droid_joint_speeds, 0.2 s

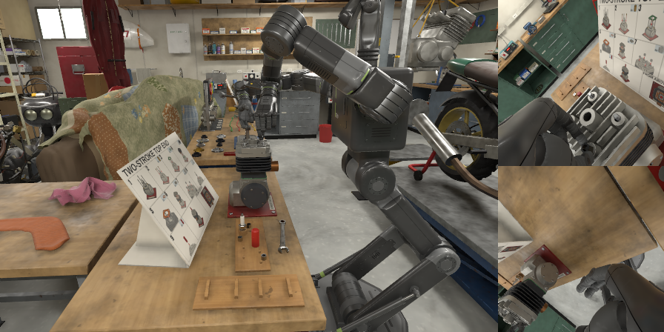R joints 103 71 -110 82 -32 88 -101, 411 -305 264, -26 97 0, 2 1 -100, 66, tips 15 6 124, 24 87 125, 6 88 126, -10 40 66, -21 39 59. L joints 127 -4 -112 100 116 -100 169, 350 0 253, 0 0 -100, -20 -98 0, 1, tips 16 -35 124, 16 -58 124, 7 -44 66, -10 -41 58, -21 -40 53. Torso joints 296. Base. Camera 364 1035 499, 3 -94 -33, -100 -3 -2

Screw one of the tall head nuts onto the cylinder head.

[-0.01, 0.00, 0.00, 0.00, 0.00, 0.00, -0.01, 0.31, 0.000, 0.000, 0.000, 0.000, 0.000, 0.000, 0.000, 0.000, 0.000, 0.000, 0.000, 0.000, 0.000, 0.000, 0.000, -0.16, 0.43, 0.37, 0.87, -1.21, 0.17, -1.16, 1.00, 0.000, 0.000, 0.000, 0.000, 0.000, 0.000, 0.000, 0.000, -0.014, 0.000, 0.000, 0.000, -0.002, -0.005, -0.007, 0.003, 0.000, 0.000, 0.00]
